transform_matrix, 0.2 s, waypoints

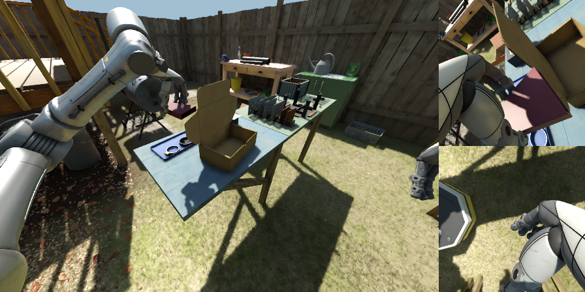R 341 -521 185, -79 16 -59, 60 3 -80, 104, tips 9 -10 133, 25 112 135, 7 113 135, -11 113 131. L 657 158 266, 8 13 -99, -88 48 -1, 57, tips 12 -12 134, 25 -87 135, 7 -84 135, -11 -81 131. Base. Head 0 36. Camera 142 -2 459, 81 0 -58, 0 -100 0
right matrix: 0.110 0.603 -0.790 0.341 0.987 0.025 0.156 -0.521 0.114 -0.798 -0.592 0.185; gripper: 0.104; thumb: 0.009 -0.010 0.133; index: 0.025 0.112 0.135; middle: 0.007 0.113 0.135; ring: -0.011 0.113 0.131
left matrix: -0.476 -0.875 0.082 0.657 -0.866 0.483 0.127 0.158 -0.151 -0.010 -0.989 0.266; gripper: 0.057; thumb: 0.012 -0.012 0.134; index: 0.025 -0.087 0.135; middle: 0.007 -0.084 0.135; ring: -0.011 -0.081 0.131
base: 0.000 0.000 0.000
head: -0.001 0.620

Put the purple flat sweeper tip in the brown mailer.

right matrix: 0.110 0.601 -0.791 0.340 0.987 0.026 0.156 -0.521 0.115 -0.799 -0.591 0.185
left matrix: -0.526 -0.847 0.073 0.611 -0.839 0.531 0.118 0.127 -0.139 0.001 -0.990 0.273; gripper: 0.042; thumb: 0.012 -0.023 0.133; index: 0.024 -0.081 0.135; middle: 0.007 -0.081 0.135; ring: -0.011 -0.080 0.131
base: 0.000 0.000 0.001
head: -0.002 0.621
